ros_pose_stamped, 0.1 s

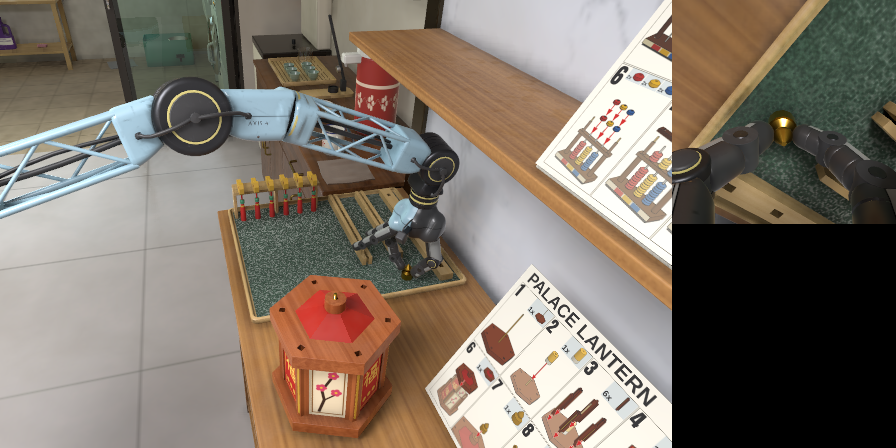R 924 -316 824, -1 6 -100, -19 98 6, 15, tips 0 -21 176, 30 123 158, 0 17 178, -30 123 158. Base. Camera 174 -806 1533, 59 57 -57, 71 -70 3
pose: {position: {x: 0.9236, y: -0.3162, z: 0.8238}, orientation: {x: 0.095, y: -0.995, z: -0.030, w: 0.002}}
gripper: {position: 0.0148}
thumb: {thumb_x: 0.0000, thumb_y: -0.0209, thumb_z: 0.1762}
index: {index_x: 0.0303, index_y: 0.1231, index_z: 0.1585}
middle: {middle_x: 0.0000, middle_y: 0.0172, middle_z: 0.1781}
ring: {ring_x: -0.0303, ring_y: 0.1232, ring_z: 0.1584}
base: {forward: 0.0000, left: 0.0000, turn_left: 0.000}

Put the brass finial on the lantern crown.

pose: {position: {x: 0.9231, y: -0.3154, z: 0.8246}, orientation: {x: 0.095, y: -0.995, z: -0.031, w: 0.002}}
gripper: {position: 0.0000}
thumb: {thumb_x: 0.0000, thumb_y: -0.0159, thumb_z: 0.1742}
index: {index_x: 0.0303, index_y: 0.1248, index_z: 0.1576}
middle: {middle_x: 0.0000, middle_y: 0.0102, middle_z: 0.1751}
ring: {ring_x: -0.0303, ring_y: 0.1242, ring_z: 0.1574}
